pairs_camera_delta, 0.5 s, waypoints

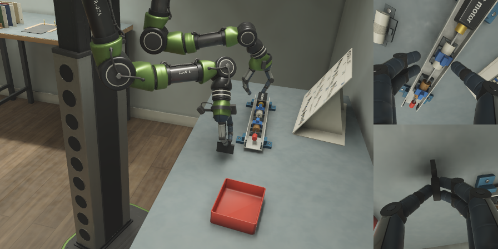R 132 52 1204, 16 86 49, 26 -52 82, 6, tips 0 -11 145, 12 12 146, -12 12 146. L 280 -139 1437, -5 88 47, 99 -2 15, 45, tips 0 32 146, 12 -30 147, -12 -30 147. Base. Camera 671, 5 -88 -47

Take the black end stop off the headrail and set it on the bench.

R: position x=-1 y=+12 z=+7 rotation rx=-0.8 ry=-0.3 rz=-0.6 grip=-6 thumb thumb_x=+0 thumb_y=-1 thumb_z=+0 index index_x=+0 index_y=-1 index_z=+0 middle middle_x=+0 middle_y=-1 middle_z=+0 | L: position x=+0 y=+0 z=+0 rotation rx=-0.1 ry=+0.0 rz=+0.0 grip=-1 thumb thumb_x=+0 thumb_y=+0 thumb_z=+0 index index_x=+0 index_y=+0 index_z=+0 middle middle_x=+0 middle_y=+0 middle_z=+0 | base forward=+0 left=+0 turn_left=+0.0
